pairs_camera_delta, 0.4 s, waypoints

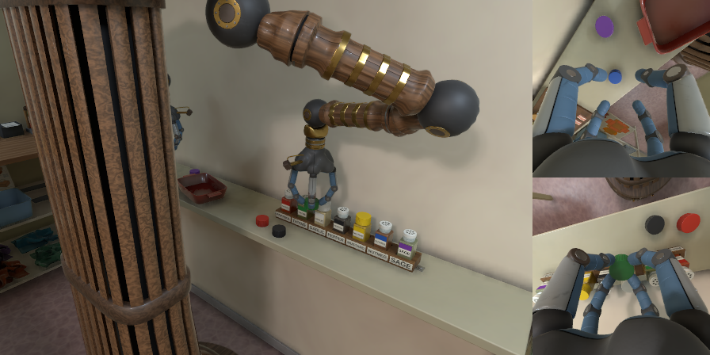R 147 72 1169, 0 92 38, 14 -38 91, 40, tips 0 -29 178, 30 0 178, 0 31 179, -30 0 178. L -446 -151 1638, 0 92 39, 77 25 -59, 75, tips 0 47 179, 47 0 179, 0 -47 179, -47 0 179. Base. Camera 1531, 1 -92 -39

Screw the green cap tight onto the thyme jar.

R: position x=-1 y=-11 z=+26 rotation rx=+0.5 ry=-33.5 rz=-13.5 grip=-14 thumb thumb_x=+0 thumb_y=+14 thumb_z=-6 index index_x=-20 index_y=+0 index_z=-9 middle middle_x=+0 middle_y=-21 middle_z=-10 ring ring_x=+20 ring_y=+0 ring_z=-9 | L: position x=+0 y=+0 z=+0 thumb thumb_x=+0 thumb_y=+0 thumb_z=+0 index index_x=+0 index_y=+0 index_z=+0 middle middle_x=+0 middle_y=+0 middle_z=+0 ring ring_x=+0 ring_y=+0 ring_z=+0 | base forward=+0 left=+0 turn_left=+0.0
